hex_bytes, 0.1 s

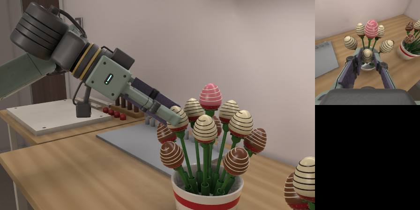R 17 143 515, 81 57 10, 15 -3 -99, 31. Base. Camera 358, 0 24 97, 100 1 0

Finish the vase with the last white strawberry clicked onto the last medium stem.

800800800800800800955800800800
